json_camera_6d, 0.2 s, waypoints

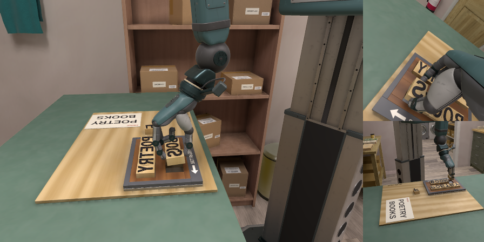R -18 74 558, 12 96 24, -99 13 -4, 25, tips 15 18 124, 15 71 126, 6 44 66. Base. Camera 359, 0 -92 -39
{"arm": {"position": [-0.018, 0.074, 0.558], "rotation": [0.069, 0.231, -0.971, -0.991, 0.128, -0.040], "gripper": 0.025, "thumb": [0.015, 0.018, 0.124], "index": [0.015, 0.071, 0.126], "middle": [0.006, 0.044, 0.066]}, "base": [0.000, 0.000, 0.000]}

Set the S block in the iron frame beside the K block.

{"arm": {"position": [-0.020, 0.080, 0.561], "rotation": [0.071, 0.230, -0.971, -0.992, 0.120, -0.044], "gripper": 0.009, "thumb": [0.015, 0.025, 0.124], "index": [0.015, 0.065, 0.125], "middle": [0.006, 0.044, 0.066]}, "base": [0.000, 0.000, 0.000]}
